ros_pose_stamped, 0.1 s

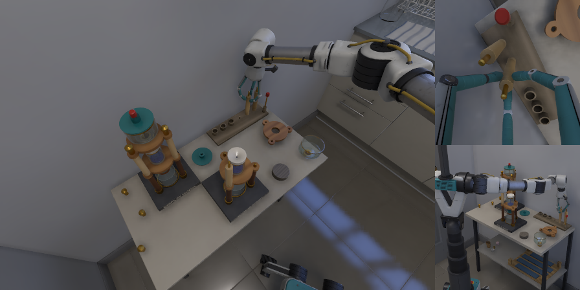R 583 -695 126, 11 -6 -99, 1 100 -6, 17, tips 0 -15 199, 12 7 199, -13 8 199. Base. Camera 395 33 835, 26 -50 -83, -92 -40 -4
pose: {position: {x: 0.5831, y: -0.6953, z: 0.1264}, orientation: {x: 0.001, y: 0.998, z: -0.031, w: 0.053}}
gripper: {position: 0.0170}
thumb: {thumb_x: 0.0000, thumb_y: -0.0149, thumb_z: 0.1987}
index: {index_x: 0.0122, index_y: 0.0074, index_z: 0.1988}
middle: {middle_x: -0.0133, middle_y: 0.0080, middle_z: 0.1989}
base: {forward: 0.0000, left: 0.0000, turn_left: 0.000}

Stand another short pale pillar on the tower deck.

pose: {position: {x: 0.5825, y: -0.6930, z: 0.1481}, orientation: {x: 0.001, y: 0.998, z: -0.031, w: 0.053}}
gripper: {position: 0.0022}
thumb: {thumb_x: 0.0000, thumb_y: -0.0075, thumb_z: 0.1966}
index: {index_x: 0.0020, index_y: 0.0005, index_z: 0.1957}
middle: {middle_x: -0.0025, middle_y: 0.0010, middle_z: 0.1950}
base: {forward: -0.0001, left: 0.0001, turn_left: 0.000}
